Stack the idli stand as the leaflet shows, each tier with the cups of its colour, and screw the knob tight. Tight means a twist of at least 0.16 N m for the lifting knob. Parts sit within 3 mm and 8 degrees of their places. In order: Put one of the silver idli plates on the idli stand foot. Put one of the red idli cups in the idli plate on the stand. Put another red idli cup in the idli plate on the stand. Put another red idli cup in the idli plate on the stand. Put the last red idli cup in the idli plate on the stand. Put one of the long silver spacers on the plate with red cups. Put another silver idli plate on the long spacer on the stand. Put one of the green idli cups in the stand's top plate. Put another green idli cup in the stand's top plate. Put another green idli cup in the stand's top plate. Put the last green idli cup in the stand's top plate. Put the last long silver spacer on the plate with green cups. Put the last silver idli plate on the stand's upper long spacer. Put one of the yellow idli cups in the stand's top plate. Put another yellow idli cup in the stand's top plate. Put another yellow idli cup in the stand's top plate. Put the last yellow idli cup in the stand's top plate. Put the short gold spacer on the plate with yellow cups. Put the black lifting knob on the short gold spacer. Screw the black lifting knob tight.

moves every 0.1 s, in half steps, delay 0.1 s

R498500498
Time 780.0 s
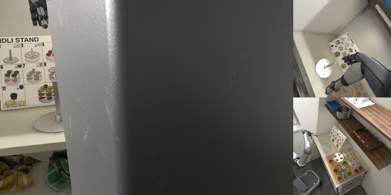C521 R436511406500600500447500585081t513490603i518589604m503589605r489590602e524476390

R498494498
R498482498e500482500
R498464498e500464500
R500444498e500448500
R500432498e498442498
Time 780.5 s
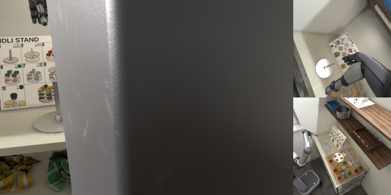C521 R436509405500600500447500585081t513490603i518589604m503589605r489590602e524474390

R500434498e498442498
R498438498e498444498
R498444498e500446500
R498446500e500446500
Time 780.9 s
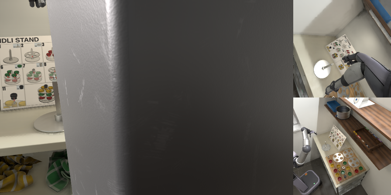C521 R436499405500600500447500585081t513490603i518589604m503589605r489590602e524465389

R498448500e500446502
R498458500e502446502
R498472498e502462502
hold
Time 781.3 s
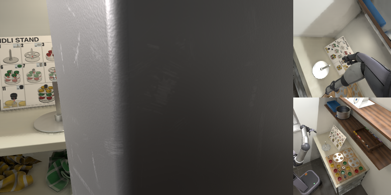C521 R436490406500600500447500585081t513490603i518589604m503589605r489590602e524456390

hold
hold
R517528518500514500500
R535560538500532500500
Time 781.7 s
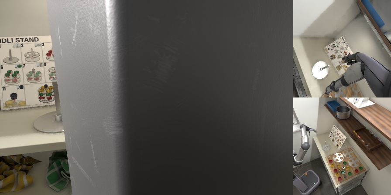C521 R436489405500600500447500585081t513490603i518589604m503589605r489590602e524454390

R559592561500552500500
R571606578500564500500
R582612587500572500500
R585612591500576500500
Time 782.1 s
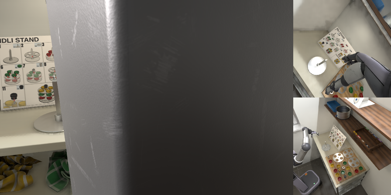C521 R443501414500600500467500595081t513490603i518589604m503589605r489590602e527455392

R587612594502578498500
R587612594502580498500
R589612594502580498500
R587612594500580498500
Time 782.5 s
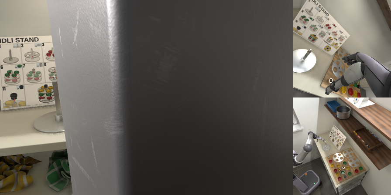C521 R457519429500600500510500600081t513490603i518589604m503589605r489590602e529459396

R589610594500578498500
R587610594500578500500
R587612594502578500500
R587614592502578500500
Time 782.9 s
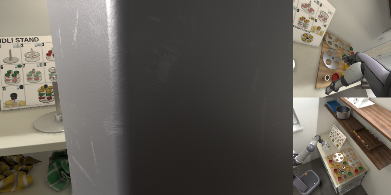C521 R471537444500600499552501586081t513490603i518589604m503589605r489590602e526465402

R585614591502578498500
R586616589500576498500
R584618589500574498500
R580620584502570498500
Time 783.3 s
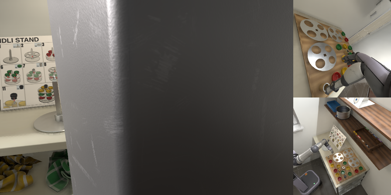C521 R485556460500600499583501556081t513490603i518589604m503589605r489590602e522477410

R567614569502560498500
R552600552502546500500
R530568531502528500500
hold
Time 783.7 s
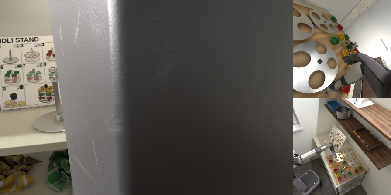C521 R497575472500600499597500523081t513490603i518589604m503589605r489590602e517495416

hold
hold
hold
hold
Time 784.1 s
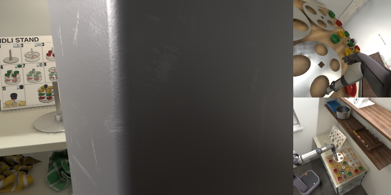C521 R499579474500600500599500517081t513490603i518589604m503589605r489590602e515500417

hold
R499496496
hold
R499496496
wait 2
